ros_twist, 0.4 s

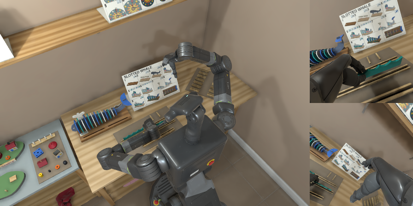R 408 -159 517, 0 0 -100, 100 0 0, 96, tips 15 -12 123, 21 106 124, 4 106 125, -13 107 122, -28 104 102. L 382 -8 80, 14 -31 -94, -99 -3 -14, 1, tips 15 -38 124, 24 -54 126, 6 -54 125, -10 -40 58, -21 -40 53. Base. Camera -329 355 1360, 54 -30 -79, -53 -85 -4

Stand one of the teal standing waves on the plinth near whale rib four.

right_twist: {linear: {x: 0.000, y: 0.003, z: 0.000}, angular: {x: 0.00, y: 0.00, z: 0.00}}
right_gripper: {position: 0.096}
right_thumb: {thumb_x: 0.000, thumb_y: 0.000, thumb_z: 0.000}
right_index: {index_x: 0.000, index_y: 0.000, index_z: 0.000}
right_middle: {middle_x: 0.000, middle_y: 0.000, middle_z: 0.000}
right_ring: {ring_x: 0.000, ring_y: 0.000, ring_z: 0.000}
right_little: {little_x: 0.000, little_y: 0.000, little_z: 0.000}
left_twist: {linear: {x: 0.096, y: 0.263, z: 0.063}, angular: {x: 0.06, y: -0.04, z: -0.02}}
left_gripper: {position: 0.000}
left_thumb: {thumb_x: 0.000, thumb_y: 0.000, thumb_z: 0.000}
left_index: {index_x: 0.000, index_y: 0.000, index_z: 0.000}
left_middle: {middle_x: 0.000, middle_y: 0.000, middle_z: 0.000}
left_ring: {ring_x: -0.002, ring_y: -0.004, ring_z: -0.004}
left_little: {little_x: -0.001, little_y: -0.003, little_z: -0.003}
cmd_vel: {linear: {x: 0.000, y: 0.000}, angular: {z: 0.000}}
